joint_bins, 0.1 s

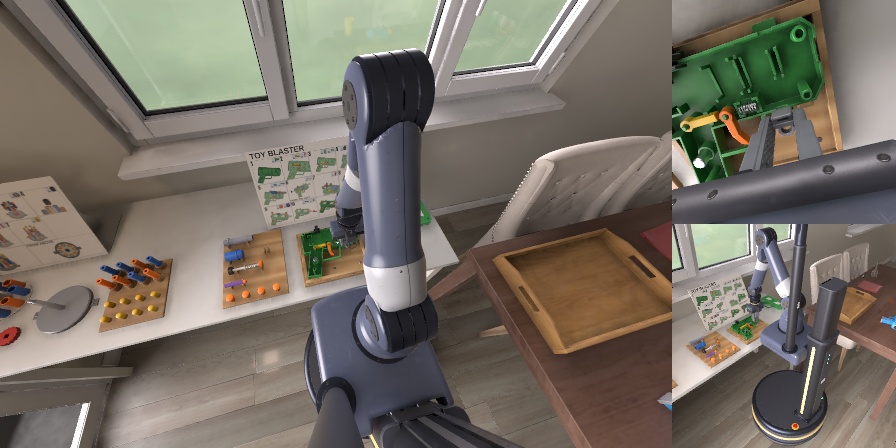R joints -3 40 120 -1 20 3, 358 16 812, 0 -1 -100, 2 -100 1, 23. Torso joints 507. Base. Head -13 58. Camera 8 138 1519, 52 -12 -85, -23 -97 0

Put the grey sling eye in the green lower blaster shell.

128 128 128 128 128 128 30 128 128 128 128 128 128
